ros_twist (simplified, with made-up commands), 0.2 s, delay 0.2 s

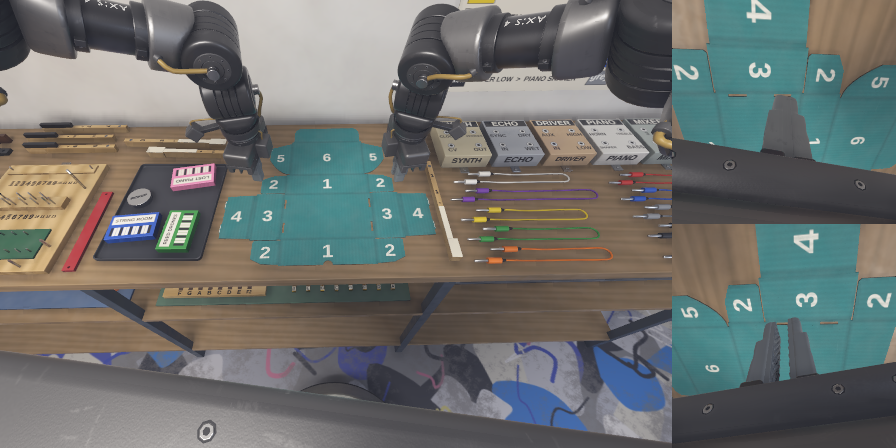R 605 -70 124, 12 1 -99, -95 -29 -12, 10. L 563 234 124, 12 2 -99, 99 -3 12, 0. Base. Head 7 55. Camera 121 8 600, 57 7 -82, 12 -99 0

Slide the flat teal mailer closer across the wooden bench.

right_twist: {linear: {x: 0.151, y: 0.051, z: -0.123}, angular: {x: 0.01, y: -0.16, z: 0.23}}
right_gripper: {position: 0.000}
left_twist: {linear: {x: 0.155, y: 0.005, z: -0.123}, angular: {x: 0.05, y: -0.17, z: -0.20}}
left_gripper: {position: 0.000}
cmd_vel: {linear: {x: 0.000, y: 0.000}, angular: {z: 0.00}}
head: {pan: 0.00, tilt: 0.00}
